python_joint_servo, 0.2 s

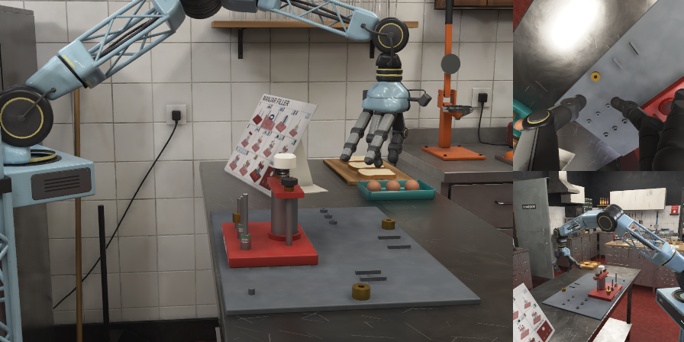R joints 22 51 -32 64 25 72 118, 717 -522 188, -1 0 -100, -99 -16 1, 43, tips 0 -34 175, 30 125 157, 0 32 178, -30 125 157. Torso joints 528. Base. Camera -505 -1506 465, 63 75 -20, 77 -64 0
arm.servo_j([0.389, 0.885, -0.557, 1.124, 0.439, 1.249, 2.064])
arm.gripper.move(0.043)
arm.move_thumb(0.000, -0.034, 0.175)
arm.move_index(0.030, 0.125, 0.157)
arm.move_middle(0.000, 0.032, 0.178)
arm.move_ring(-0.030, 0.125, 0.157)
torso.move(0.528)
base.move(0.000, 0.000, 0.000)

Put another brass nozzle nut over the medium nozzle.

arm.servo_j([0.398, 0.936, -0.541, 1.128, 0.459, 1.190, 2.057])
